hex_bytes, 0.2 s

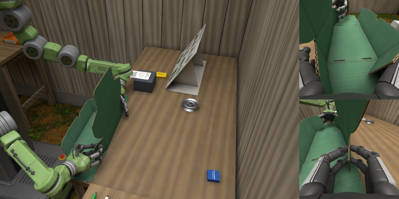R -216 813 699, 46 31 83, 88 -7 -47, 0, tips 18 -6 146, 18 8 146, -18 8 145, -18 -6 145. L -203 833 973, -27 43 -86, -95 0 30, 126, tips 18 99 129, 18 -96 133, -18 -92 136, -18 93 135. Base. Camera 1640, 0 61 79, 100 0 0

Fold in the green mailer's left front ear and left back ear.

800800800800800800FFF8008008008008008008008008008008008008047F880780A8078040007FF7F2802800800800800800800800800800800800800
